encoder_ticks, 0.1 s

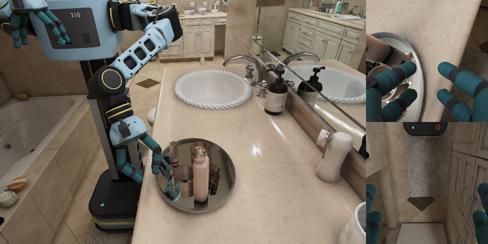R joints 153 8 -119 97 -28 77 154, 345 16 1288, 0 0 -100, 0 100 0, 112, tips 19 -66 131, 19 66 131, -19 66 131, -19 -66 131. L joints 91 37 -107 69 -116 67 -31, 654 332 1045, 41 35 -85, 34 -92 -21, 24, tips 19 20 131, 19 -20 131, -19 -20 131, -19 21 131. Torso joints 822. Camera 1031 431 1420, -84 -1 -54, 1 100 -5
3787,2140,693,3153,1730,2929,3799,112,19,-66,131,19,66,131,-19,66,131,-19,-66,131,3082,2473,826,2836,724,2813,1695,24,19,20,131,19,-20,131,-19,-20,131,-19,21,131,822

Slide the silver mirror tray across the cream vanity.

3787,2140,693,3153,1730,2929,3799,112,19,-66,131,19,66,131,-19,66,131,-19,-66,131,3127,2450,847,2869,744,2887,1710,24,19,20,131,19,-20,131,-19,-20,131,-19,20,131,822
